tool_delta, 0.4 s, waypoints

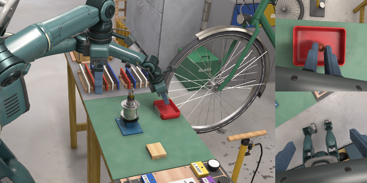R -77 488 859, 0 100 0, 5 0 -100, 110. L 187 839 1316, 42 90 7, 16 1 -99, 14. Base. Camera 904, 3 52 85, 100 -7 0

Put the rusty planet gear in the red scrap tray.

R500500500 L499501503500500500494 B500500500
